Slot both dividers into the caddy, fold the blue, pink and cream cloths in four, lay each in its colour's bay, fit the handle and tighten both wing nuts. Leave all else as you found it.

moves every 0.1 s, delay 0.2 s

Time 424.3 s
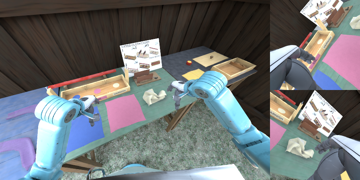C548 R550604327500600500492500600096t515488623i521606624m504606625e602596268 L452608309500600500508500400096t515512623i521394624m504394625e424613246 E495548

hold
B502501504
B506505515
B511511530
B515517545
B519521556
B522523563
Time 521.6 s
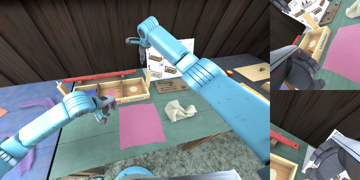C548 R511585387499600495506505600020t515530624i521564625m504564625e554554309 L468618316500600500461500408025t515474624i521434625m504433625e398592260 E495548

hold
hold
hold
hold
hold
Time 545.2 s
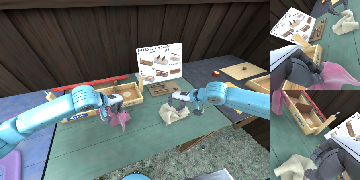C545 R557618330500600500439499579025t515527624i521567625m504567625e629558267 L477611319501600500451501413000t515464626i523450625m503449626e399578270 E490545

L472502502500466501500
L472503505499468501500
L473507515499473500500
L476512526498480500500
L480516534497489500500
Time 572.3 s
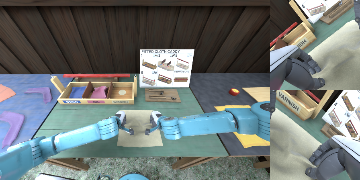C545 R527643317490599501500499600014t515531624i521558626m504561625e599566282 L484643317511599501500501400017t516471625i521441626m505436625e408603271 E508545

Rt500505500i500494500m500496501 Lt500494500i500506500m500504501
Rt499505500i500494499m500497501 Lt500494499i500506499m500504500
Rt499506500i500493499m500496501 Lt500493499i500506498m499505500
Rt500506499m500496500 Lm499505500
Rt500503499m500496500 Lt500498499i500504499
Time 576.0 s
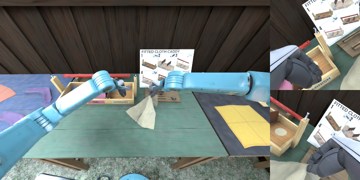C545 R526610348479598500500500600000t516538625i523549625m504550624e598544287 L484611347521598500500500400000t513460623i521451625m504448625e412588291 E508545

hold
hold
Lt502499500
R500502500 L500502500
R500509500 L500509500
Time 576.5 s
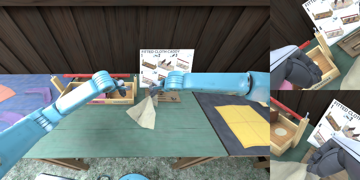C545 R527611348479598500500500600000t516538625i523549625m504550624e598544287 L484611347521598500500500400000t513460623i521451625m504448625e412588291 E508545

R500518497 L500518497
R500523488502500500500 L500524488502500500500t503498500i500501499
R500525478505500500500 L500525478504500500500
R501524468507500500500 L500523468507500500500
R501522462508500500500e513522488 L500522463508500500500
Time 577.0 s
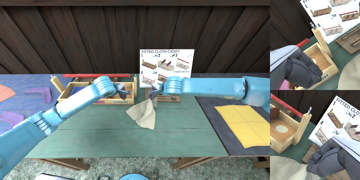C546 R527617345479598501500499600000t516538625i523549625m504550624e598548286 L484617345521598501500501400000t513460623i521451625m504448625e411591287 E508545

R500523461508500500500e510524488 L500523462508500500500t502500500i500501500
R500525463508500500500e508529487 L499525463508500500500
R501526465507500500500i497489496e506530486 L500526464507500500500
R501524467507500500500e504528487 L500524466507500500500t502499500i499502499
R501521469507500500500e502525487 L500521469507500500500
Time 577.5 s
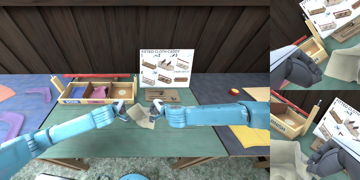C545 R527630327479597515500485599000t515538625i523549625m504550624e604561280 L484629327521597515500515401000t513459623i522450625m504448625e405599273 E508545

R500518472506500500500e501522488 L499518472506500500500
R500514477505500500500 L499514477504500500500
R500511482503500500500 L500511483503500500500
R500506491 L500506491
Li500501500
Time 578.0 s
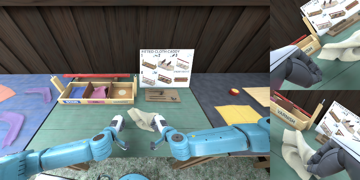C545 R527640312479594526500474596000t515538625i522549625m504550624e605574273 L484640312521594526501526403000t513460624i521451625m504448625e402604259 E508545

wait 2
L500500500i500502499
hold
R500500500t502513496i498493497m500500499 Lt502500500i500499500m500499500
Rt501503498i499503500m500507500 Lt502506501i500492501m500493501
Rt501492499i499514501m500514500 Lt502512501i501485501m500487500
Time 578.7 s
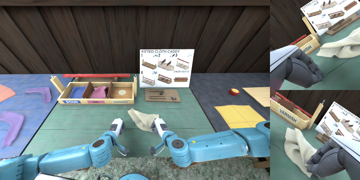C545 R527641310479594527500473596000t515538625i522549625m504550624e605576272 L484641310521594527500528404000t513460624i521451625m504448625e402604257 E508545

Rt501489500i500516501m500514501 Lt501512501i500485500m500487500
Rt501488501i500517500m500510501 Lm500491500
Rt500494500i500507499 Lt500504500
Rt500498500
hold
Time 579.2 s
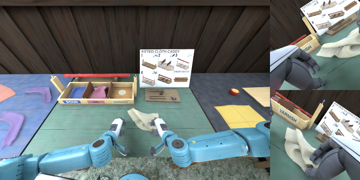C545 R527641310479594527500473596023t515528624i521567626m504566625e605576272 L484641310521594527500527404023t515472625i521434625m504434625e402604257 E508545

hold
hold
R500495502498500500500 L500495502498500500500
R500486504495500500500 L500487504495500500500
R504478507492499499500e507475508 L501480508492503501500t500506500i500494500m500495500e500492520
R510473509490498498500e511465507 L503476510490508502500t500511500i500489500m500489500e499488528
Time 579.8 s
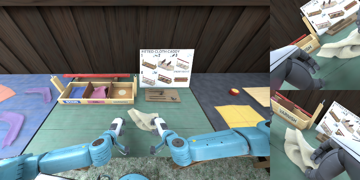C545 R527640310479595525500475597025t515527624i521567625m504566625e605575272 L484640310521595525501525403025t515473625i521434625m504433625e402604258 E508545

R522473509490494496500e521460498 L507480510493516503500t500513500i500487500m500487500e495484528
R537477507493490494500e530458485 L511490507497524505500e492481524
R548481506495488492500e533457475 L514497506500530506500
R552483506495487491500e530459471 L514500507501532505500
R550483506496487491500e524463471 L514501507501531505500
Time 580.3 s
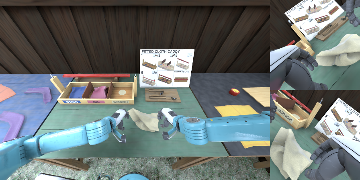C545 R539627314485598509488489599025t515527624i521567625m504566625e615558272 L487631314518598509472514405051t515486625i521420625m504420625e400598270 E508545

R546484506497488492500e520474470 L514500507501531505500
R537487505497491493500e515485475 L514500507501532505500
R526491503497493495500e509493483 L514500507500532505500
R514495502 L514500507500531505500
R506498501500498499500 L514500507501531505500
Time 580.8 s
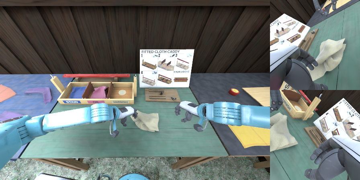C545 R563619316498600501468499595025t515527624i521567625m504566625e627542257 L495632317511599502423510437052t515487625i521420625m504419625e399587283 E508545

L514501506501531505500
L514500506501530505500
L512500505500524504500
L508500503500517503500
L504500501500510502500
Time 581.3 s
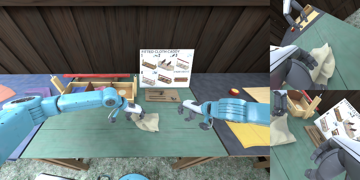C545 R566618316500600500465500594025t515527624i521567625m504566625e629541254 L502632321502600500401502487052t515487625i521420625m504419625e408576296 E508545

hold
L500500500500501500500
hold
hold
L506501503500504500500
L515501507500510500500
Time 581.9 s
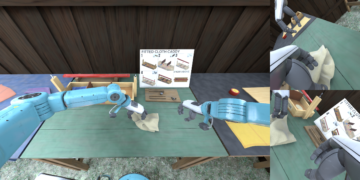C545 R566619316500600500465500594025t515527624i521567625m504566625e629541254 L503632321500600500400500500052t515487625i521420625m504419625e412575300 E508545

R500500500 L520500510500513500500
L521499510500514500500
L515499507500510500500
L507500503
L501500501500501500500
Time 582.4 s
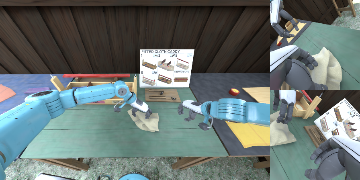C545 R566619316500600500465500594025t515527624i521567625m504566625e628541254 L511632325500600500401500517052t515487625i521420625m504419625e423575303 E508545

hold
hold
R499500500t500501500 L499500500501499500500t500498500i500501500m500501500
R494502499500495500500t500505500i500496500m500495500 L494500504501494500500t500494500i500505500m500505500
R487504498500488499500 L487500509500488500500
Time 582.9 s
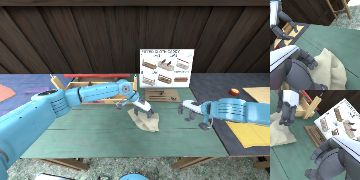C545 R566618316500600500465500594025t515527624i521567625m504566625e629541254 L512632325500600500402500521052t515487625i521420625m504419625e425575304 E508545

R479506498500480499500t500505500i500496500m500495500 L478500516500479500500t500495500i500505500m500505500
R471507498500474500500t500504500i500496500m500495500e490498519 L471500521500472500500t500496500i500505500m500505500
R467508497500470500500t500504500i500496500m500495500e486500523 L469499522500470500500t500496500i500505500m500505500
R466508496500468500500t500504500i500496500m500495500e484503524 L470499522500471500500t500496500i500505500m500505500
R465508496500468501500t500504500i500496500m500495500e481503526 L476498518500477499500t500495500i500505500m500505500
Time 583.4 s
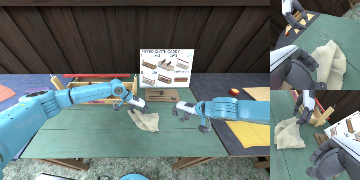C545 R559620316501600500446500584015t515532624i521563625m504561625e625540260 L505632330500600500400500498041t515481625i521425625m504425625e416574302 E508545

R465510496500468501500t500504500i500496500m500495500e478509527 L484500511500484499500t500495500i500505500m500505500
R465509497500468500500t500504500i500495500m500495500e477512526 L492500505500492500500t500495500i500505500m500505500
R465509496500467500500t499504500i500495500m500496500 L498500502t500495500i500505500m500505500
R465509496500467500500t499505500i500495500 Lt500495500i500505500m500505500
R465509496500468500500t500503499i500498499m500498499 Lt500495500i500505500m500505500
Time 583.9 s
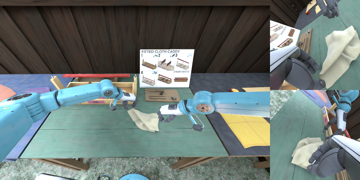C545 R540625314500600500409500541002t516538624i521557625m504553626e615543273 L493631339501600500409501458026t515474625i521433625m504433625e407574298 E508545

R466508496500469501500t501512496i499492497m500496498 Lt500495500i500505500m500506500
R469507496500471501500t502520491i499487494m501493496 Lt500495500i500505500m500506500
R476506497500478500500t502513495i499491497m501496498e472511515 Lt500495500i500506500m500506500
R484504498500485500500t501504499i500497499m500499500 Lt499494500i500506500m500506500
R492502499t501501500i499498499m499500500 Lt499494500i500506500m500506500
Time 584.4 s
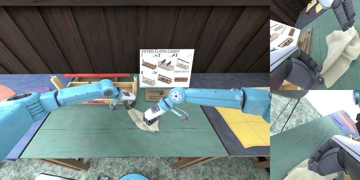C545 R520630311500600500402500478000t515544624i521552625m504549625e599555285 L493631339500600500410500457010t516466625i521441626m504442626e407574298 E508545

R498501500501498500500t500501499i500498499 L500500500t500494500i500505500
Lt500495499i500504499m500502499
R500500500500500500500m501500500 Lt501488496i499509497m500504498
Lt502484494i499511495m500505497
Lt502488495i499509496m500504498
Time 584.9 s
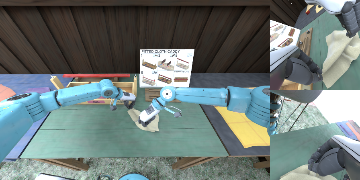C545 R516631311500600500406500465000t515542624i521552625m504549625e593557287 L493631339500600500410500457000t515459625i521449626m504449625e407574298 E508545

Lt501496499i500503499m500501500
Lt501498499
Li500503499
Lt500498499i499502499m501500500
Li499502499
Lt501497499
R500501500 L500501500t501496499i500503499m500501499
R499507501 L500507500
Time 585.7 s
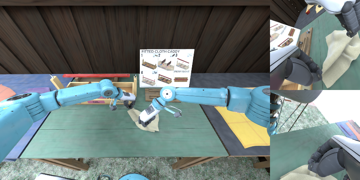C545 R516631311500600500406500465000t515542623i521552625m505549625e593557287 L493631339500600500410500457000t514458624i521449626m505450625e407574298 E508545

R498514501t501503500 L499514499
R497519500 L499519499
R497520500 L500521499
R498518500 L500518500
R499513500 L500513500
